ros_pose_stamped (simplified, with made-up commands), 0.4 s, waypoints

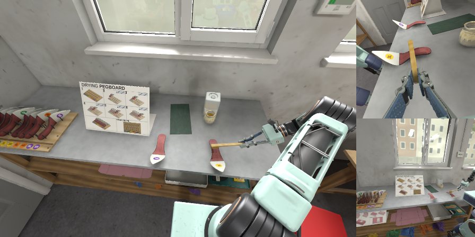R 456 -170 66, -12 82 -56, 99 15 0, 13. Base. Head 6 49. Camera -2 143 761, 66 7 -75, 10 -99 0
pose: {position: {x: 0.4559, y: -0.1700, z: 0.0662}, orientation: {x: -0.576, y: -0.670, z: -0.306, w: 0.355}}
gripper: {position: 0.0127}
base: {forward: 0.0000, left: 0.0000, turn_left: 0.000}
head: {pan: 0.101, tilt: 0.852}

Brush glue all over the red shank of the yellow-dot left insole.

pose: {position: {x: 0.4363, y: -0.1751, z: 0.0581}, orientation: {x: -0.548, y: -0.693, z: -0.353, w: 0.308}}
gripper: {position: 0.0090}
base: {forward: 0.0000, left: 0.0001, turn_left: 0.000}
head: {pan: 0.098, tilt: 0.850}
